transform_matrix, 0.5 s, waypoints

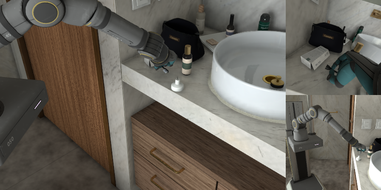R 501 389 821, -32 36 -87, 74 67 0, 0, tips 15 31 90, 16 44 91, 6 38 54. Camera 645 -582 1411, -17 79 -58, 98 19 -3
matrix: -0.585 0.743 -0.325 0.501 0.650 0.669 0.361 0.389 0.486 0.000 -0.874 0.821; gripper: 0.000; thumb: 0.015 0.031 0.090; index: 0.016 0.044 0.091; middle: 0.006 0.038 0.054

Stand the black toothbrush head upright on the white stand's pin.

matrix: -0.823 0.554 0.124 0.527 0.567 0.813 0.132 0.364 -0.028 0.179 -0.983 0.874; gripper: 0.001; thumb: 0.015 0.034 0.089; index: 0.016 0.042 0.091; middle: 0.006 0.037 0.055
